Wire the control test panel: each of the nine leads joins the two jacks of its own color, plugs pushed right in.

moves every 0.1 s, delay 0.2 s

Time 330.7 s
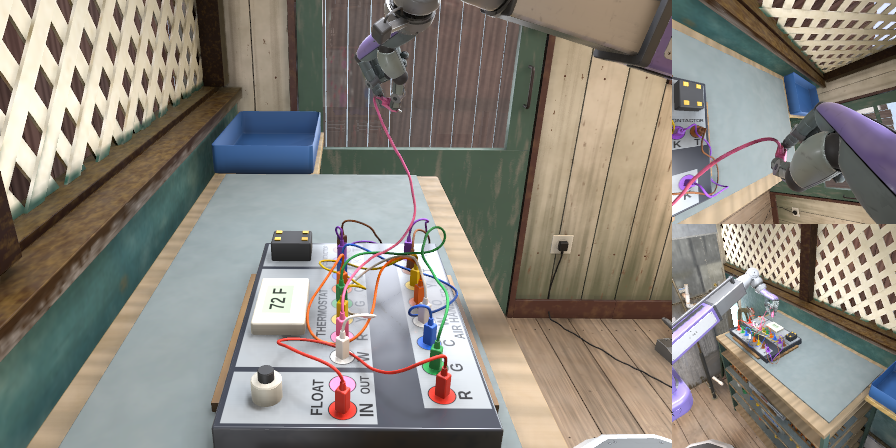C523 R516540452527593523434500575000t515540621i516562622m507532570r492529564l483531557e547499428

R493518459491503510500
R493518459491502511500
R494517460492503511500t503515494
R494517459491503511500
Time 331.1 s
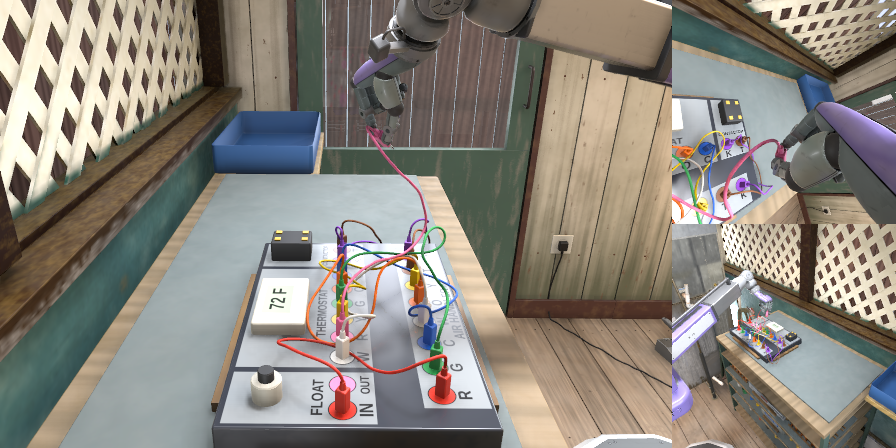C523 R512549434514598512438500578000t515540621i516562622m507532570r492529564l483531557e548504416

R494517460491503512500
R494518461490503513500
R494518460490502513500
R494518460490502513500
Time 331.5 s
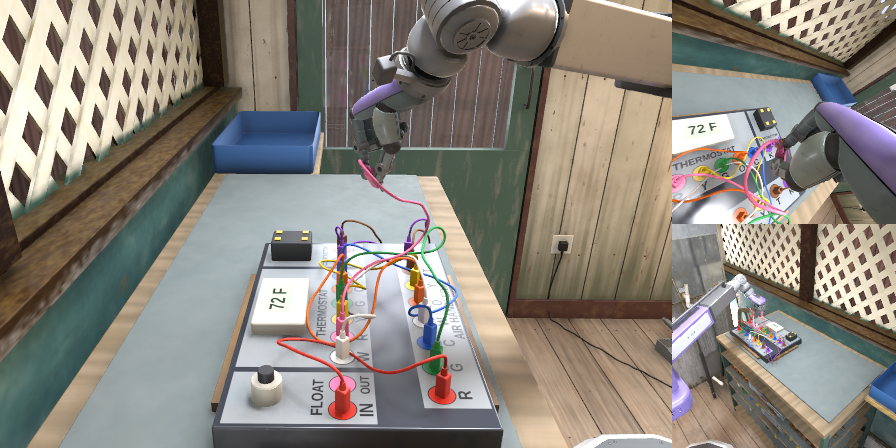C523 R508557415498600500442499581000t516540621i516562622m507532570r492529564l483531557e552511405

R495517461490503514500
R495517461490503515500
R495516463491503515500
R495517464491502515500
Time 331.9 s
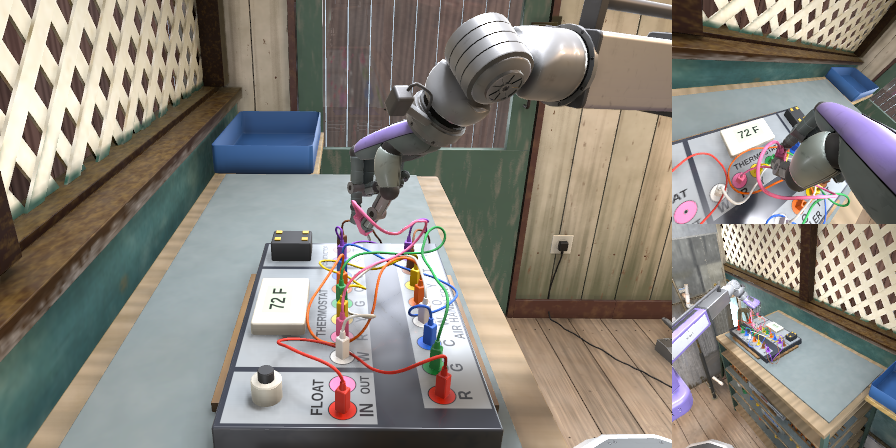C523 R505565397478597486445500584000t516540621i516562622m507532570r492529564l483531557e556520395

R496518466491502514500
R496520469491502513500
R497523476493502510500
R498526483495501508500
